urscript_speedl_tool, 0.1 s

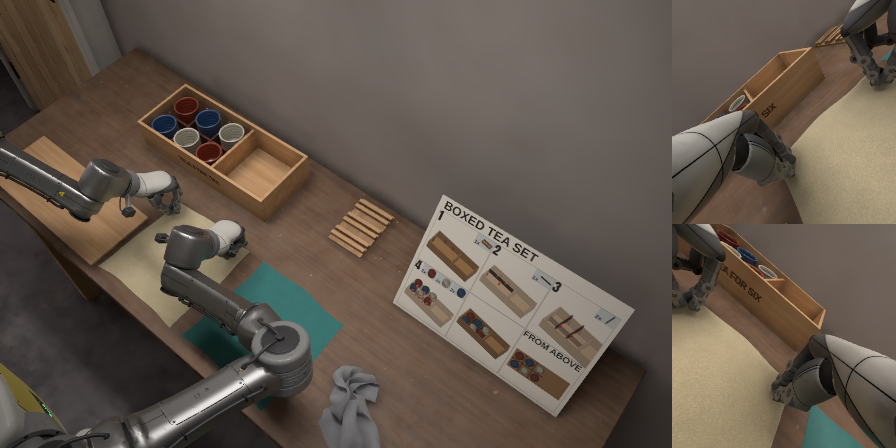R -285 1272 786, 2 100 3, 50 -3 87, 0, tips 17 44 135, 26 53 135, 7 54 135, -11 44 70. L -445 1272 918, 2 100 2, -77 3 -64, 0, tips 17 -44 135, 26 -59 137, 7 -55 135, -11 -44 70. Base. Camera 1300, -2 83 56, 100 2 0

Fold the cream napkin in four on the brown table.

speedl(in_tool([0.000, 0.000, 0.000, 0.00, 0.00, 0.00]), a=5) # right
rq_move(255) # right
set_thumb([0.000, -0.012, 0.001]) # right
set_index([0.000, 0.000, 0.000]) # right
set_middle([0.000, 0.000, 0.000]) # right
set_ring([0.000, 0.000, 0.000]) # right
speedl(in_tool([0.000, 0.000, 0.000, 0.00, 0.00, 0.00]), a=5) # left
rq_move(88) # left
set_thumb([-0.022, 0.151, -0.005]) # left
set_index([-0.017, -0.227, -0.031]) # left
set_middle([0.002, -0.222, -0.016]) # left
set_ring([-0.010, -0.236, 0.310]) # left
set_base([0.000, 0.000, 0.00])
